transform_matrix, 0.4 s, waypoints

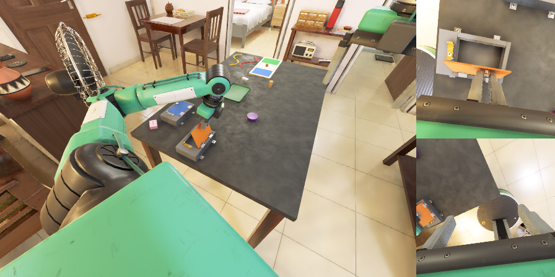R 530 71 382, 0 0 -100, 0 -100 0, 110. L 443 431 105, -6 23 -97, 96 27 1, 11. Camera 109 61 553, 47 50 -73, 73 -69 0
right matrix: 1.000 0.000 -0.001 0.530 0.000 -1.000 -0.002 0.071 -0.001 0.002 -1.000 0.382; gripper: 0.110
left matrix: -0.266 0.962 -0.056 0.443 0.933 0.272 0.234 0.431 0.241 0.010 -0.971 0.105; gripper: 0.011

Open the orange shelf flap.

right matrix: 1.000 -0.001 -0.001 0.530 -0.001 -1.000 0.000 0.071 -0.001 0.000 -1.000 0.382
left matrix: -0.254 0.964 -0.080 0.454 0.905 0.266 0.332 0.396 0.341 0.012 -0.940 0.106; gripper: 0.008
